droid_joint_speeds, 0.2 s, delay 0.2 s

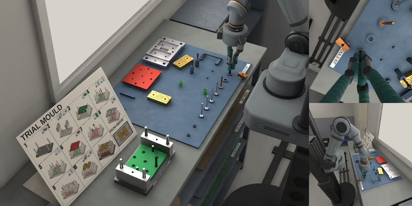R joints 93 -84 24 132 -7 27 -2, 324 -203 52, 0 -1 -100, 24 97 0, 6. Torso joints 783. Base. Camera -127 1411 1331, 34 -66 -67, -89 -45 -1

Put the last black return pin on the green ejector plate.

[-0.18, 0.03, -0.48, -0.03, -0.15, 0.60, 0.02, 1.00, 0.000, 0.000, 0.000, 0.00]
